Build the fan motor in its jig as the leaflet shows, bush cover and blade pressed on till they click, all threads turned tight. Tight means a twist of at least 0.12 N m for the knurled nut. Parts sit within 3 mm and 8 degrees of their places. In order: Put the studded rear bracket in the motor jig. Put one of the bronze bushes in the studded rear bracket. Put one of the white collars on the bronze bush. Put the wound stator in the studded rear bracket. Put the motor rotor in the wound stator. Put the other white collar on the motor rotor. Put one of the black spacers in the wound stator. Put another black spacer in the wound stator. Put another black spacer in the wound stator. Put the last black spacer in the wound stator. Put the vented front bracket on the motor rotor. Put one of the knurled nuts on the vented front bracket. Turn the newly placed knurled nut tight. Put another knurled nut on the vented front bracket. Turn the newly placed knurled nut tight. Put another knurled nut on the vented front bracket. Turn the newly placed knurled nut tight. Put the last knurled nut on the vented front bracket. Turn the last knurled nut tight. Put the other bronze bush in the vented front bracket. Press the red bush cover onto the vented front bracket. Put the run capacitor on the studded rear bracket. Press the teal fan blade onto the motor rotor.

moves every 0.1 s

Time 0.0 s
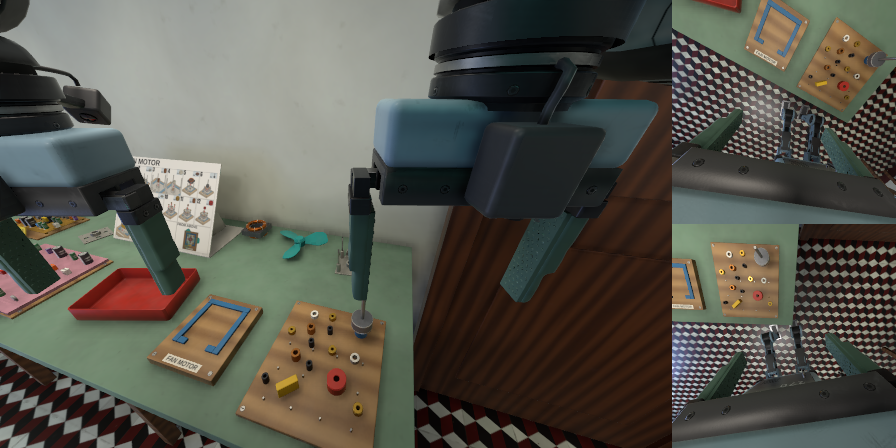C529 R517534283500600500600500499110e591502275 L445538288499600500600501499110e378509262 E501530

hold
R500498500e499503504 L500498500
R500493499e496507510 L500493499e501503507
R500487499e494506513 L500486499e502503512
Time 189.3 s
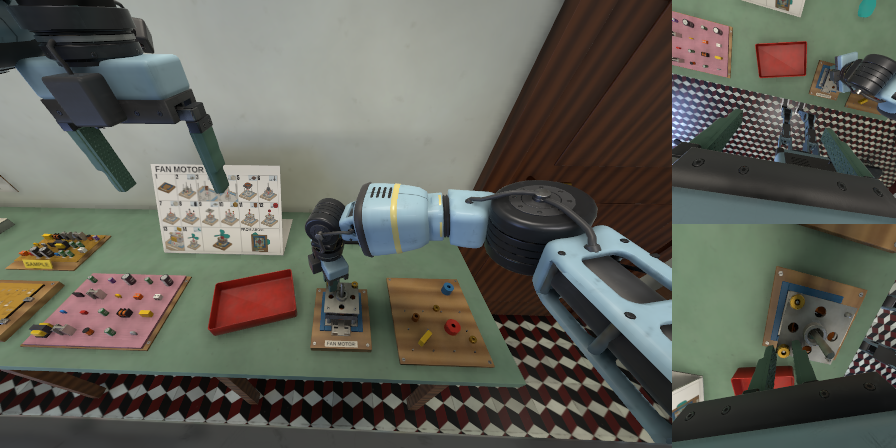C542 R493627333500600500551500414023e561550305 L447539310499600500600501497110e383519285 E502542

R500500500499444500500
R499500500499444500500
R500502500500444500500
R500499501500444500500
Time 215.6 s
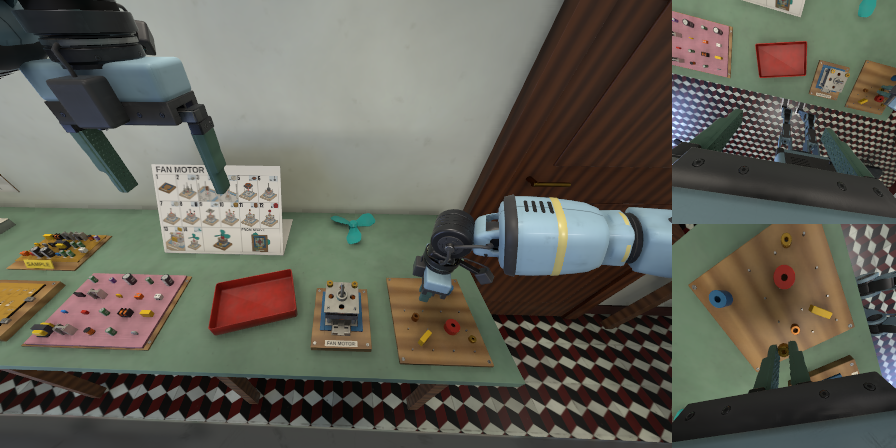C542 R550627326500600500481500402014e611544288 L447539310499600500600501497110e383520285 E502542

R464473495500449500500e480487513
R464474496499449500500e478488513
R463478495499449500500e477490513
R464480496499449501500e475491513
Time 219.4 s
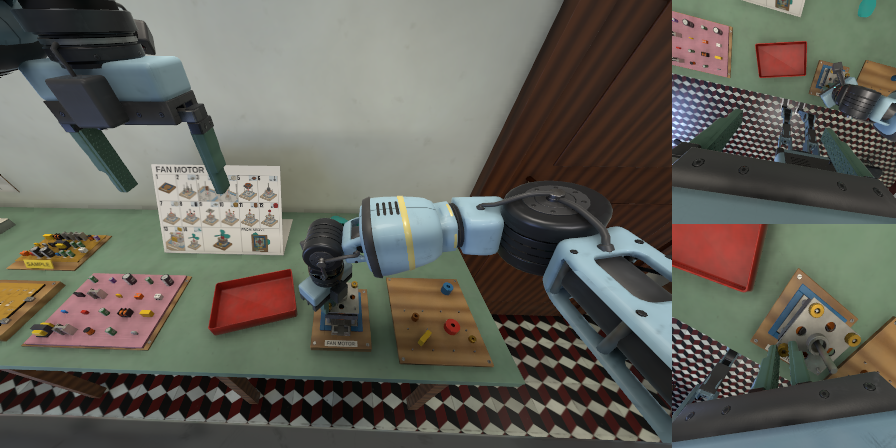C542 R492627318500600500575500566014e565550305 L447539310499600500600501497110e383520285 E502542

R500501501500557500500
R500501501500557500500
R500501501501557500500
R500501501501557500500
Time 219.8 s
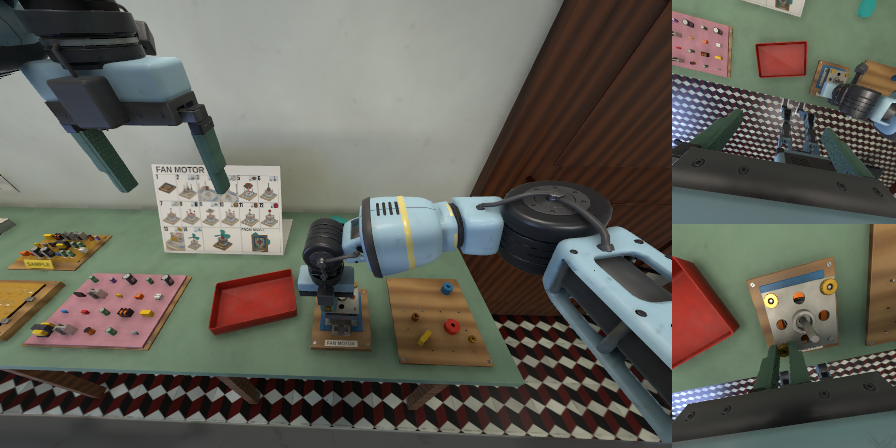C542 R492627318500600500599500486014e565550305 L447540310499600500600501497110e383520285 E502542

R500501501501557500500
R500501501501557499500e499499500
R500501501500557500500
R500501501500557500500
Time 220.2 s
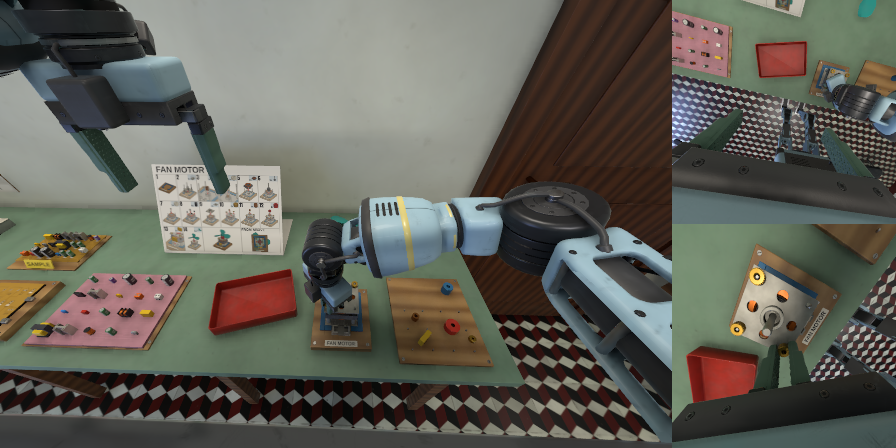C542 R492627318500600500553500415014e565551305 L447540310499600500600501497110e383520285 E502542

R500501501501556500500
R500501501501556500500e499499500
R500501501500557500500
R500501501500557500500
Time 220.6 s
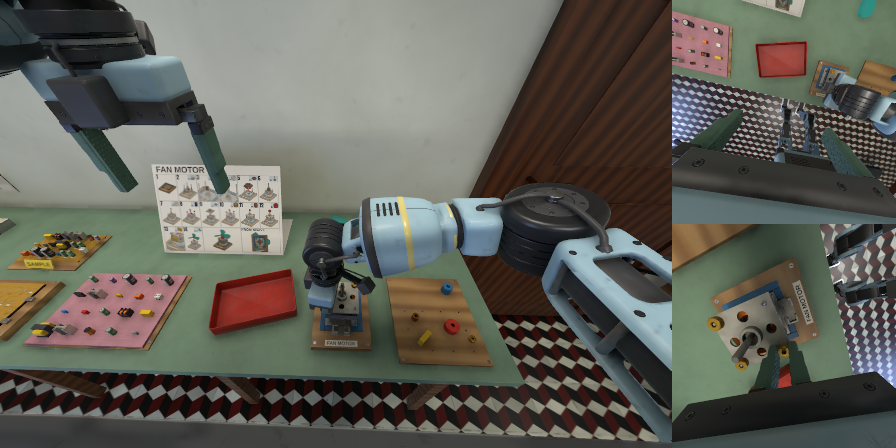C542 R492627318500600499470499404014e565551305 L447540310499600500600501497110e383520285 E502542

R500501501501557499500
R500501501501557499500
R500501501501557500500e500500501
R501501501501556500500
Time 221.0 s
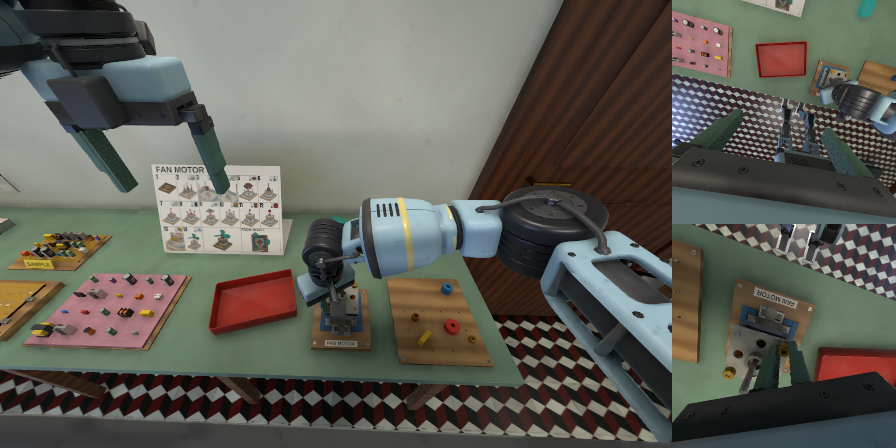C542 R492627318500600500408500460014e566552305 L447539310499600500600501497110e383520285 E502542

R501501501501557500500
R501501501501557500500
R501501501500556500500
R501501501500557499500e499500500
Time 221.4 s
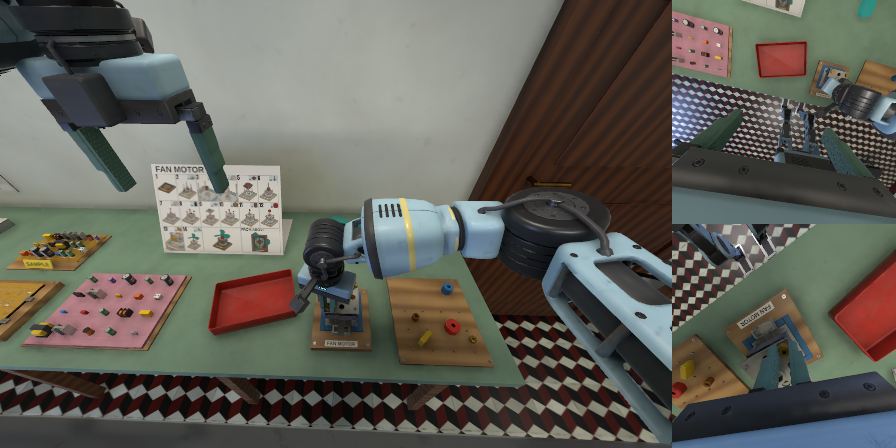C542 R492627318499600500410500544014e566553305 L447539310499600500600501497110e383519285 E502542

R501501501501557499500
R500501501501557499500
R500501500500553500500
R500501501500533500500
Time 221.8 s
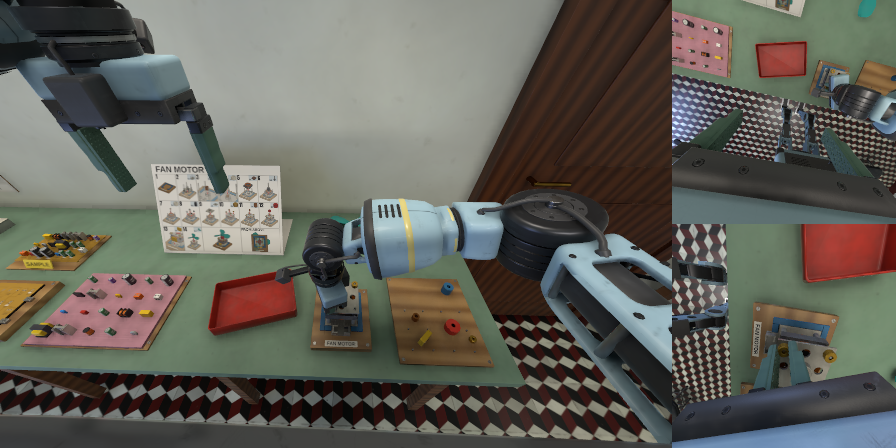C542 R492627318500600500473500596014e566553305 L447539310499600500600501497110e383520285 E502542

hold
hold
hold
R500501501500500500510
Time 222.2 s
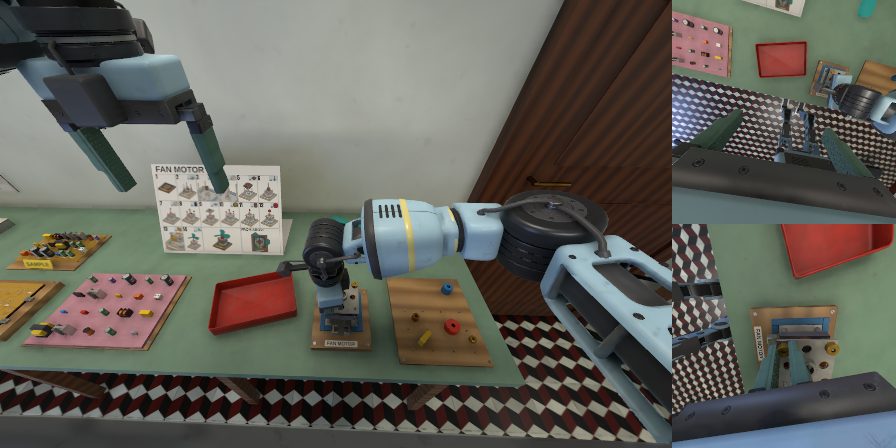C542 R492627318500600499483501598014e566553305 L447539310499600500600501497110e383520285 E502542

R500501501500500500509
R500501500
hold
R500500499500487500500
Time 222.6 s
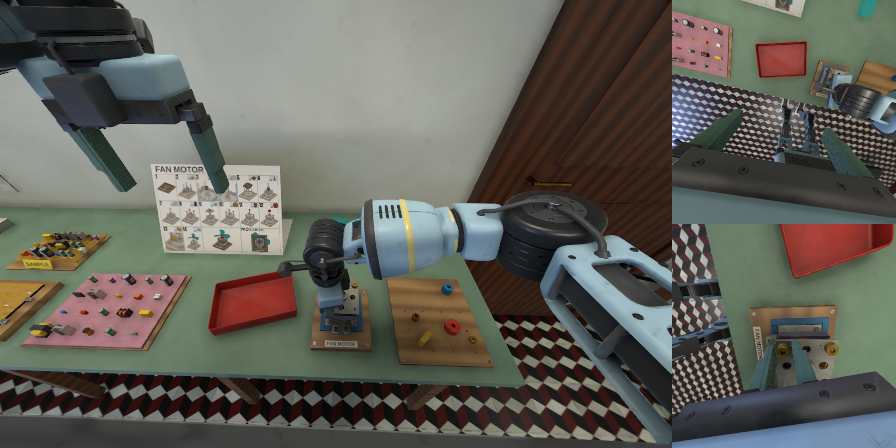C542 R492627318500600499483501599023e566554305 L447539310499600500600501497110e383519285 E502542

R500500500500465500500
R500500500500449500500
R499500500500445500500e498495500
R499499500500445500500
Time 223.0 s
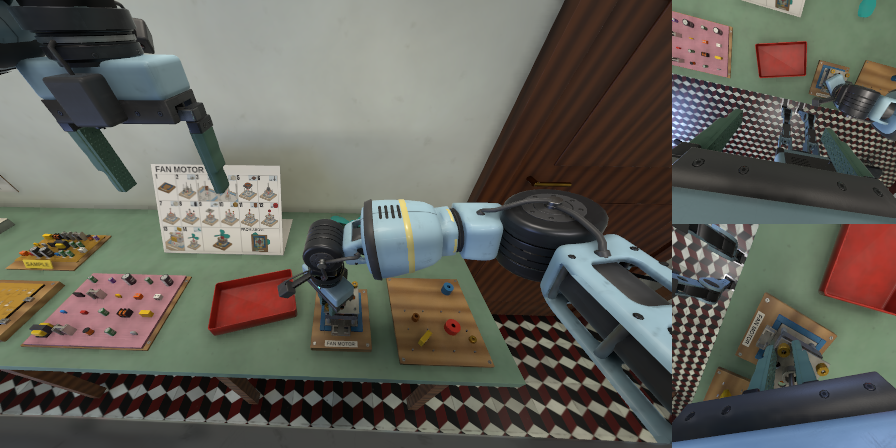C542 R492628318500600500426500567023e566553305 L447539310499600500600501497110e383519285 E502542

R500499500500444500500
R500501500499444500500
R500500500499444500500
R500500500499445500500
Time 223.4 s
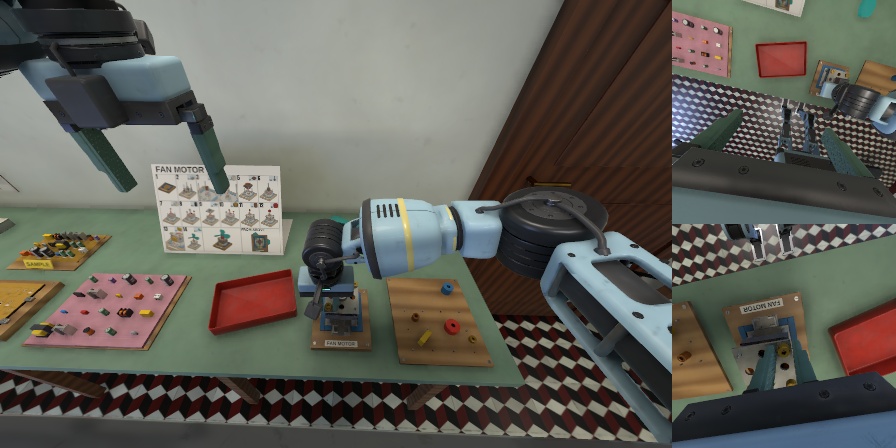C542 R492628318500600500401500488023e566552305 L447539310499600500600501497110e383520285 E502542

R500500500500445500500
R500500500500444500500
R500500500499444500500e500495500
R500500500499445500500
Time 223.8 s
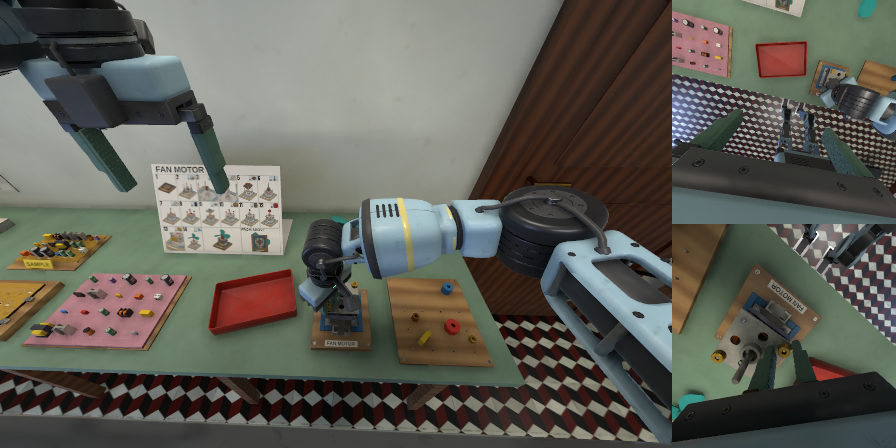C542 R492628318501600500443500418023e565551305 L447539310499600500600501497110e383520285 E502542

R500500500500445501500
R500500500499445501500
R500500500499444500500
R500500500500444500500
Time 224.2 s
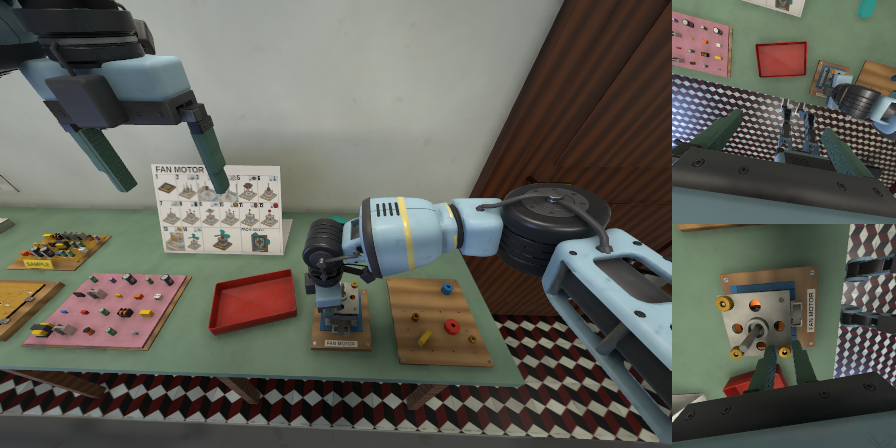C542 R492627318500600500524500403023e565551305 L447539310499600500600501497110e383520285 E502542

R500500500500445500500
R500500500500445500500
R500500500499444500500
R500500500499444500500e499496500
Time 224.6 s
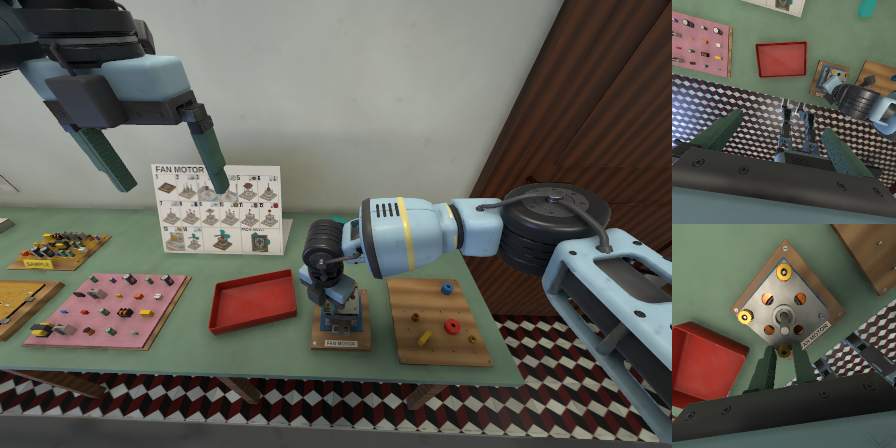C542 R492628318500600500588500453023e565551305 L447539310499600500600501497110e383520285 E502542

R500500500499445500500
R500500500500444500500
R500500500500444500500
R500500500499445500500
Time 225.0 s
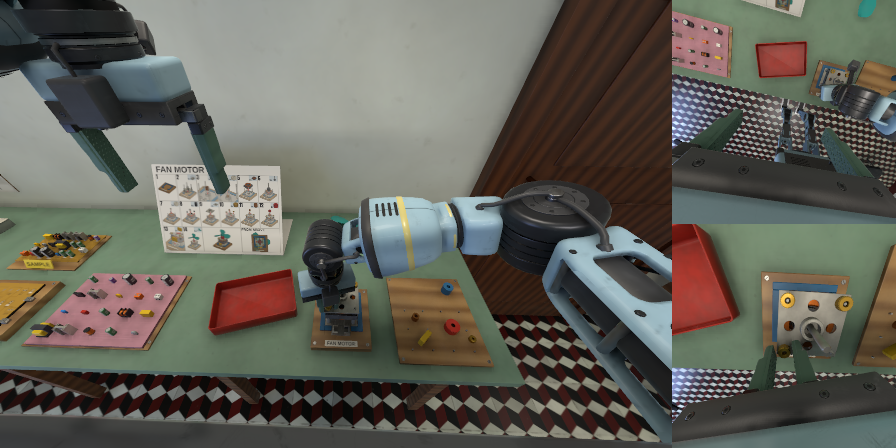C542 R492628318500600500594500535023e565550305 L447540310499600500600501497110e383520285 E502542

R500500500499445500500
R500500500500457500500
R501500500500479500500
hold
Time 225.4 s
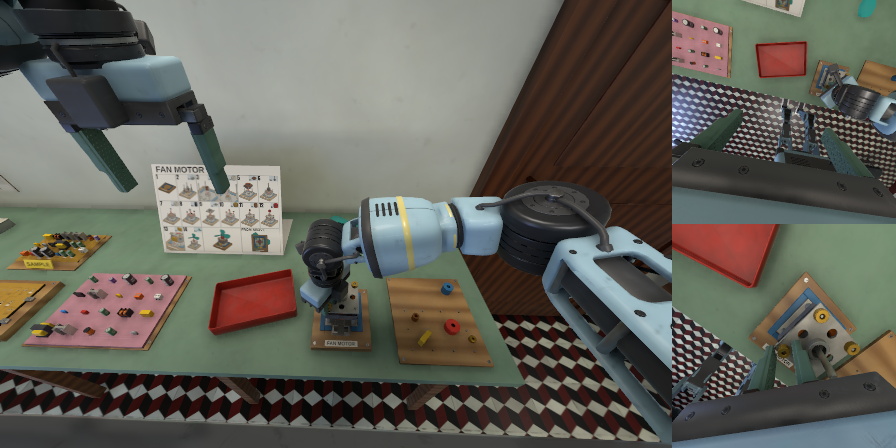C542 R492628318500600500557500582023e565550305 L447540310499600500600501497110e383520285 E502542

R500500500
hold
R500500500500500500486
hold
hold
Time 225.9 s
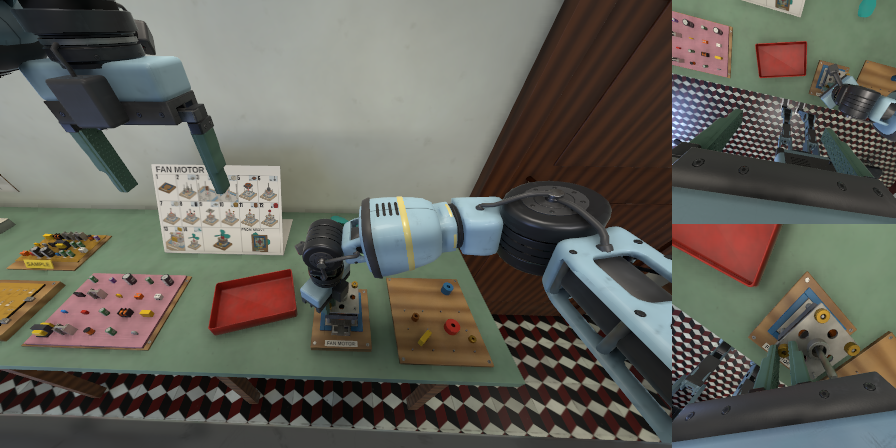C542 R492628318500600500557500582014e565550305 L447540310499600500600501497110e383520285 E502542

R500500501
R500500501500513500500
R500500501501535500495e500498500
R500500501501551500500
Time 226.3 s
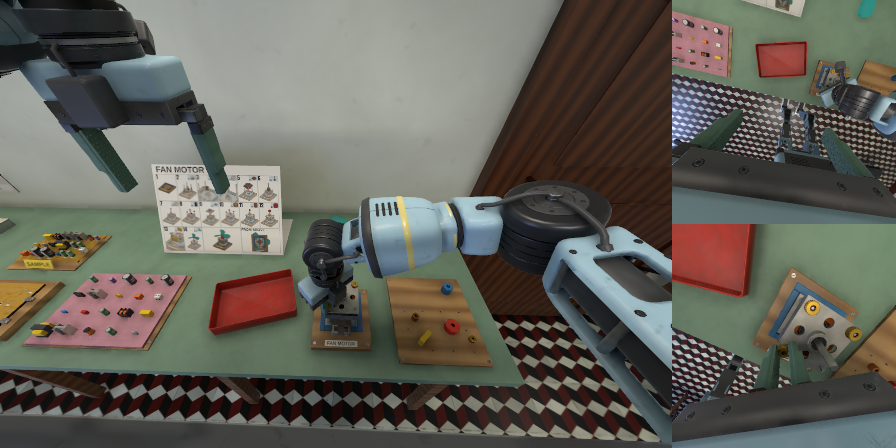C542 R492628318500600500582500558014e565550305 L447540310499600500600501497110e383520285 E502542

R500500501501556500500
R500500501501555500500
R500500500501555500500e500498500
R500500500501555500500
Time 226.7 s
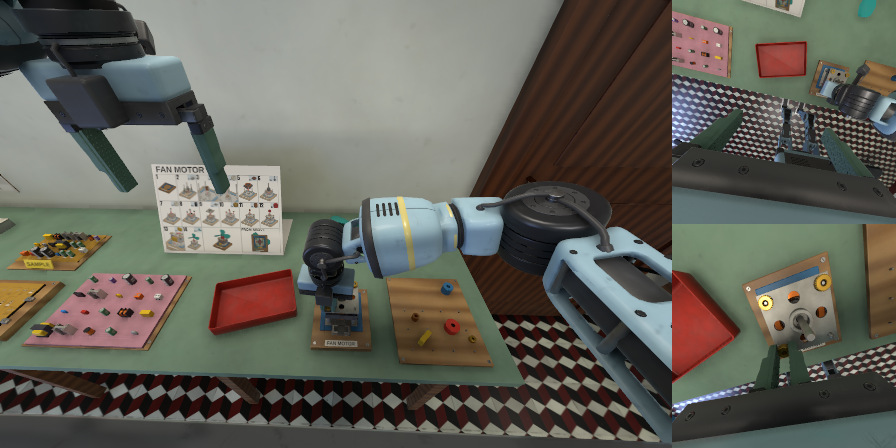C542 R492628318500600500597500477014e565551305 L447540310499600500600501497110e383520285 E502542

R500500500500555500500
R500500500500556500500
R500500500500556500500
R500500500501556500500e499498500
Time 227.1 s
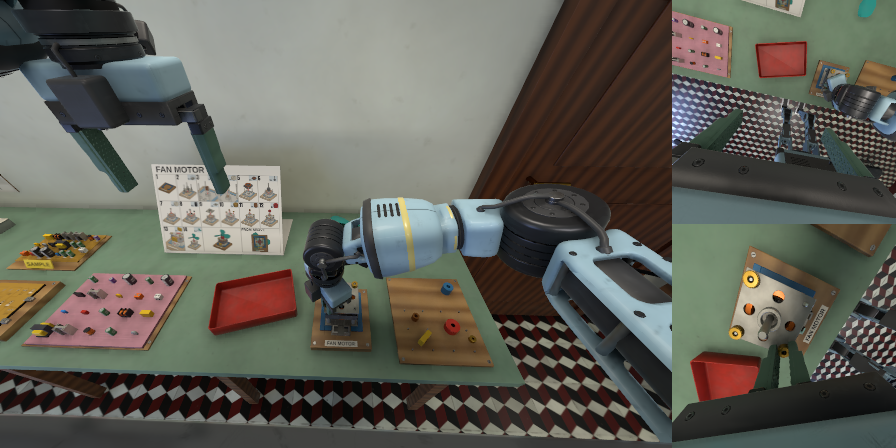C542 R492628318500600500547500412014e566551305 L447540310499600500600501497110e383520285 E502542

R500500500501556500500
R500500500500556500500
R500500500500555500500
R500500500500555500500
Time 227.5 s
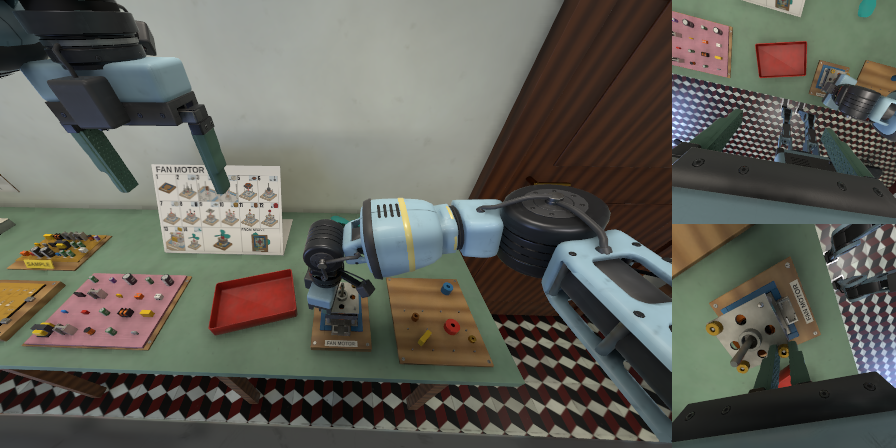C542 R492628318500600500465500406014e566552305 L447540310499600500600501497110e383520285 E502542

R500500500500556500500
R500500501501555499500e498498501
R500500501501555499500
R500500501501556500500
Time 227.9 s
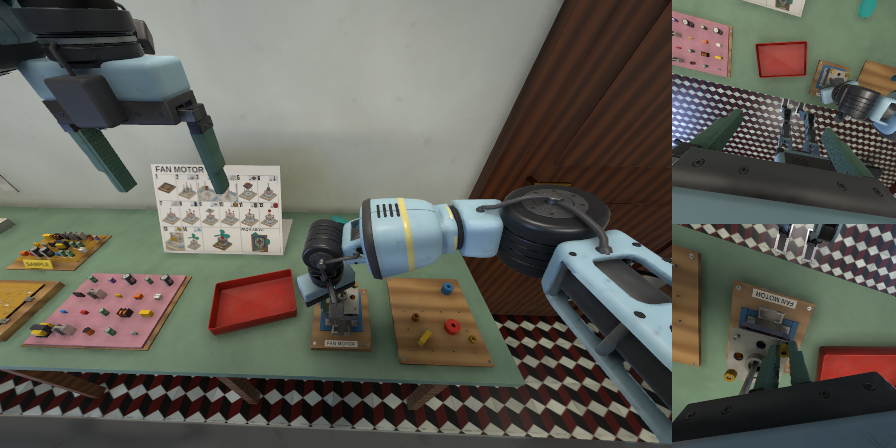C542 R492627318500600500407500464014e566552305 L447539310499600500600501497110e383520285 E502542

R500500501501556500500
R500500501501555500500
R500500501501555500500e499499500
R500500501500556500500
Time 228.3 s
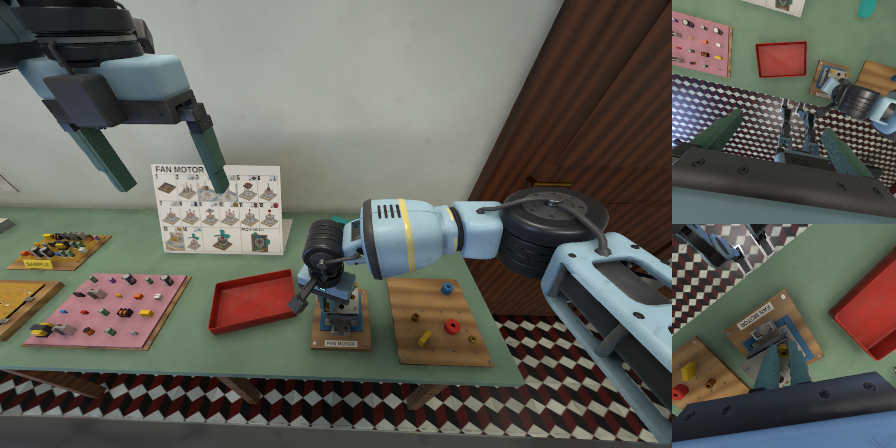C542 R492628318500600500411500546014e566553305 L447539310499600500600501497110e383520285 E502542

R500500501500556500500
R500499501501555499500
R500499501501555499500
R500499501500543500500
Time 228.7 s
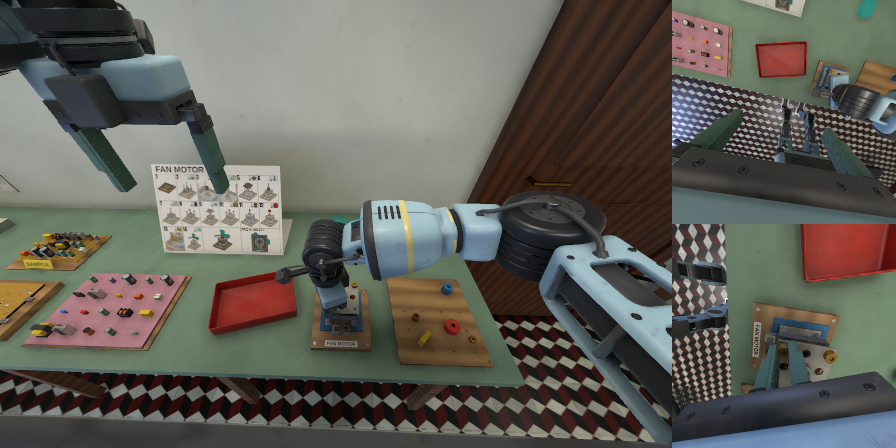C542 R492628318500600500473500596014e566554305 L447539310499600500600501497110e383520285 E502542

R500499501500521500500
hold
hold
R500499501500499500510
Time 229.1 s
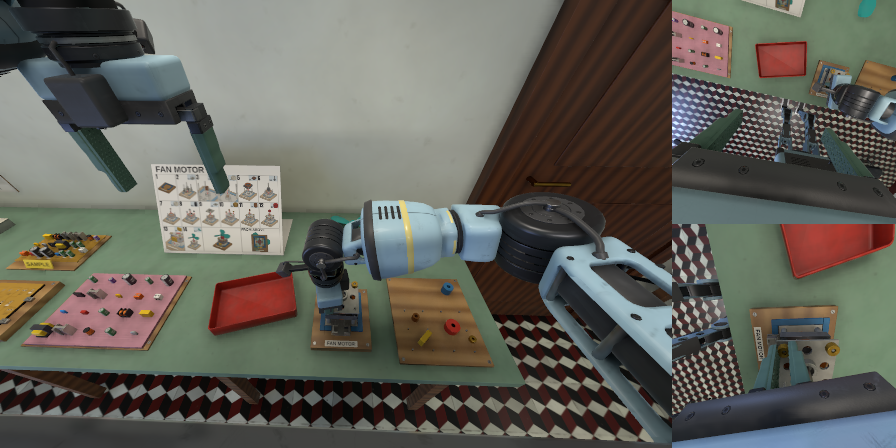C542 R492628318500600500483500599015e566554305 L447539310499600500600501497110e383520285 E502542

R500499501500499500509
R500500500
hold
R500501499500496500500
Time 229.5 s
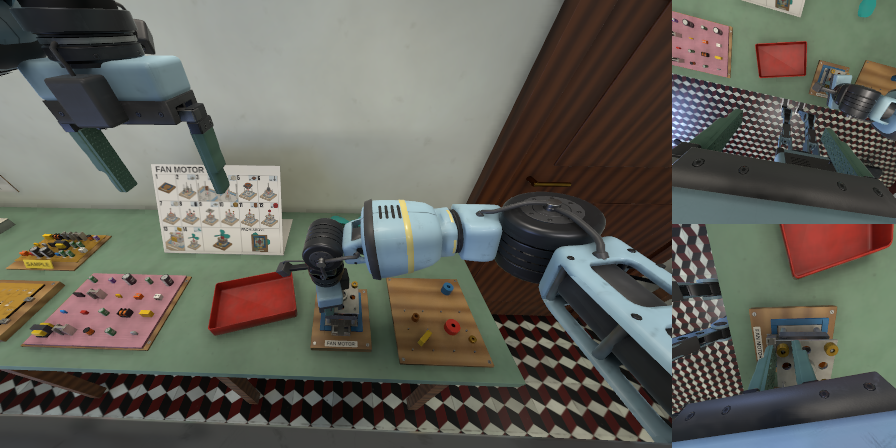C542 R492627318500600500482500598023e566554305 L447539310499600500600501497110e383520285 E502542

R500500500500477500500e499495500
R500500500500456500500
R499500500500446500500
R500501499500445500500
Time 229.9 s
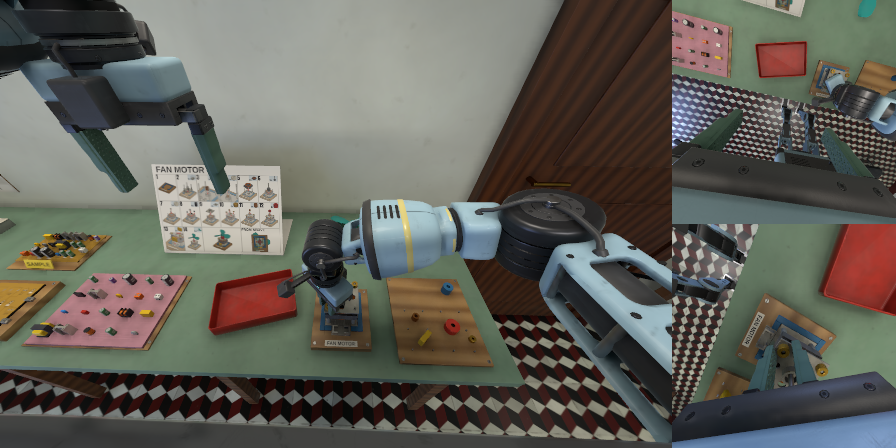C542 R492628318500600500425500567023e566553305 L447540310499600500600501497110e383520285 E502542

R500500500500444500500
R500499500499444500500
R500500500499445500500
R500500500500445500500
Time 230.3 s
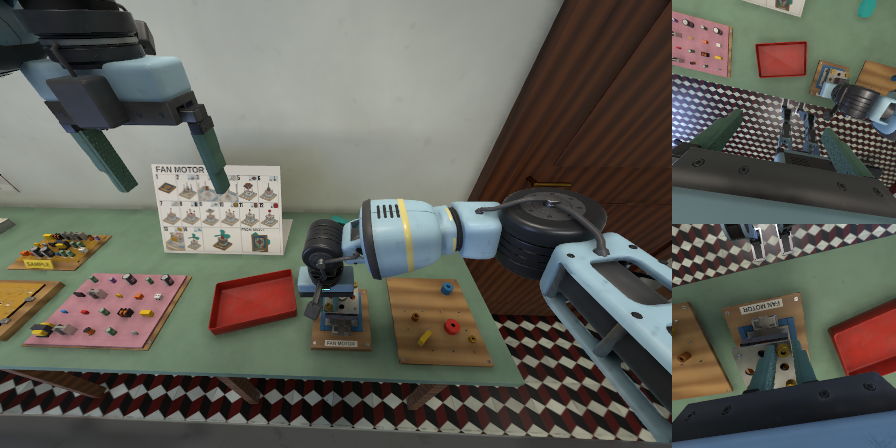C542 R492628318500600500401500489023e566553305 L447540310499600500600501497110e383520285 E502542

R500500500500444500500
R500500500499444500500e499495501
R500500500499445500500
R500500500500445500500
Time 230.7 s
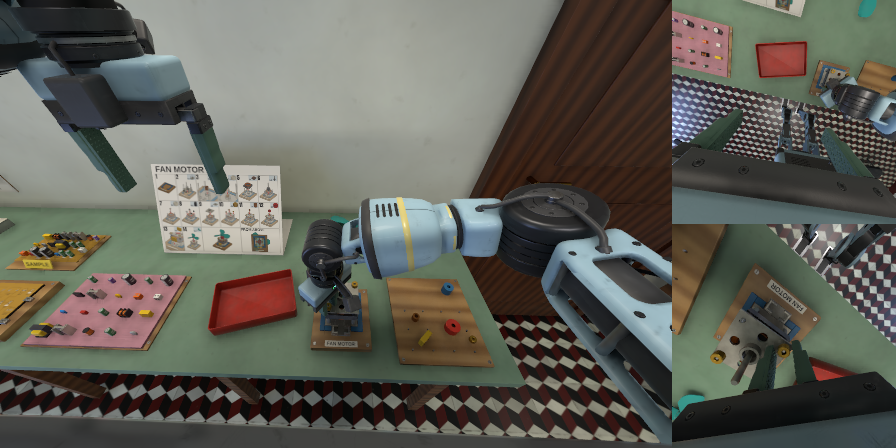C542 R492627317500600500443500418023e565551305 L447539310499600500600501497110e383520285 E502542

R500499500500445501500
R500500500499444500500
R500500500499444500500
R500500500500445500500
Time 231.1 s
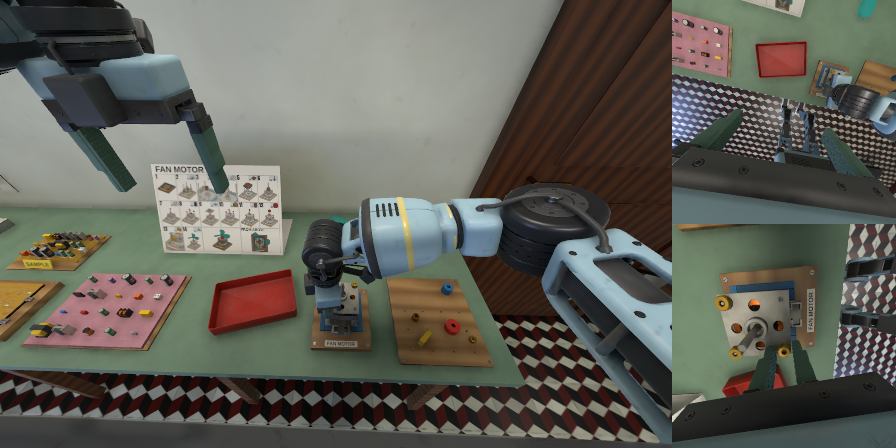C542 R492627317500600500523500403023e565551305 L447539310499600500600501497110e383519285 E502542

R500500500500445500500
R500500500499444500500e499496500
R500500500499444500500
R500500500500445500500
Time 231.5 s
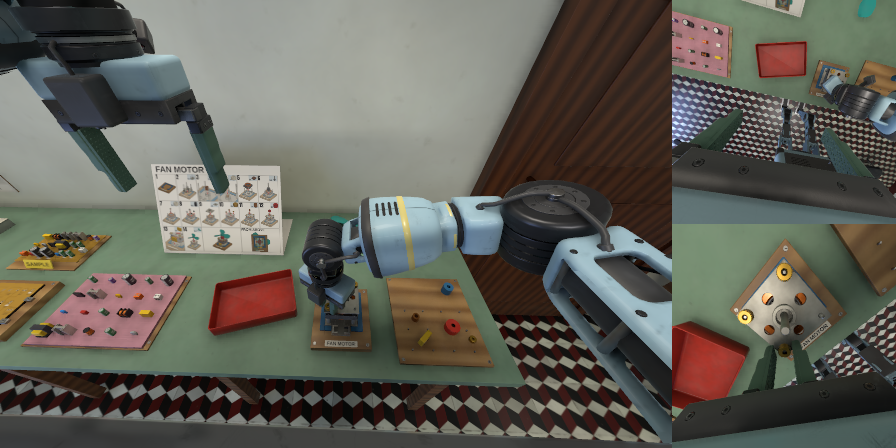C542 R492627318500600500588500453023e565550305 L447539310499600500600501497110e383519285 E502542

R500500500500445500500
R501500500499444500500
R500500500499444500500
R500500500499444500500
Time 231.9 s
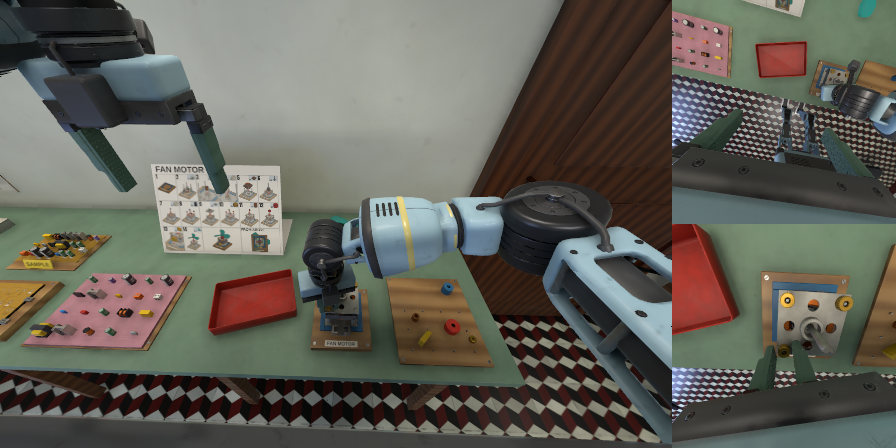C542 R492627317500600500594500535023e565550305 L447539310499600500600501497110e383520285 E502542

R500500500500445500500
R500500500500449500500
R500500500500468500500e499496500
R500500500500489500500
